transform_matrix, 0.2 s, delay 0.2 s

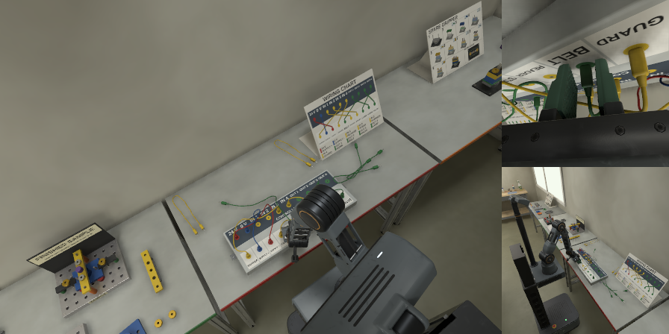R 408 19 65, 49 -23 -84, 43 91 0, 23. Base. Camera -36 318 1287, 55 -22 -81, -54 -83 -13
matrix: -0.761 0.425 0.489 0.408 0.359 0.905 -0.228 0.019 -0.540 0.003 -0.842 0.065; gripper: 0.023
base: 0.000 0.000 0.000

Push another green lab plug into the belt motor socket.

matrix: -0.748 0.425 0.510 0.417 0.366 0.905 -0.217 0.022 -0.554 0.025 -0.832 0.078; gripper: 0.032
